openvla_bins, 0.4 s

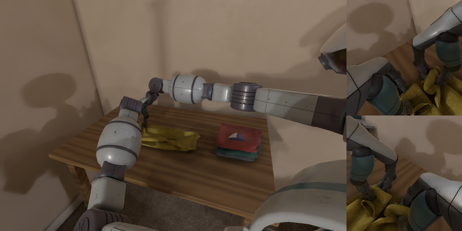R -191 56 1021, 2 95 30, -99 -2 14, 21, tips 21 36 153, 30 76 155, 6 79 154. L -229 100 942, 14 78 61, 83 24 -50, 21, tips 22 -36 153, 30 -76 155, 6 -78 154. Base. Camera 551, -5 -88 -48

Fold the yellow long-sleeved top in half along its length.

133 128 127 128 128 128 0 128 132 128 128 122 128 128 124 128 132 129 126 128 128 128 20 127 124 128 128 133 128 128 132 128 128 128 128
